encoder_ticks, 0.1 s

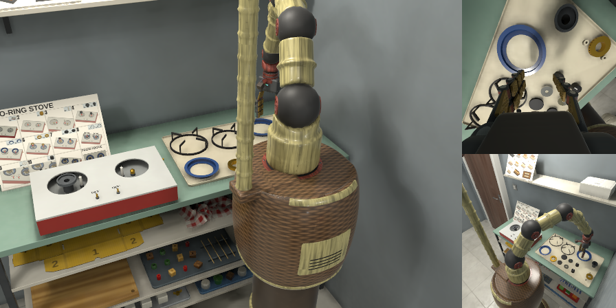R joints 22 36 34 73 1 37 33, 626 -236 120, -1 1 -100, -82 -57 0, 66. Torso joints 408. Base. Camera -942 639 1079, 76 -34 -55, -40 -92 1
2298,2460,2433,2881,2059,2471,2419,66,408,0,0,2048

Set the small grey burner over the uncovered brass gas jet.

2346,2507,2407,2826,2052,2501,2377,66,408,0,0,2048
